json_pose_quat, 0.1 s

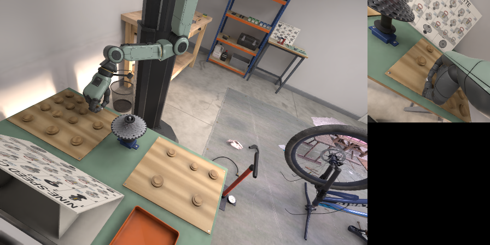R 236 -396 26, 0 -1 -100, 66 -75 1, 5, tips 22 38 128, 24 71 130, 8 54 76, -13 52 67. Base. Camera 900 -448 637, -56 48 -68, 43 87 26
{"arm": {"position": [0.236, -0.396, 0.026], "rotation": [0.004, 0.936, 0.353, -0.003], "gripper": 0.005, "thumb": [0.022, 0.038, 0.128], "index": [0.024, 0.071, 0.130], "middle": [0.008, 0.054, 0.076], "ring": [-0.013, 0.052, 0.067]}, "base": [0.000, 0.000, 0.000]}

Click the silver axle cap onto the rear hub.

{"arm": {"position": [0.238, -0.396, 0.030], "rotation": [0.003, 0.936, 0.353, -0.003], "gripper": 0.000, "thumb": [0.023, 0.044, 0.126], "index": [0.025, 0.064, 0.127]}}
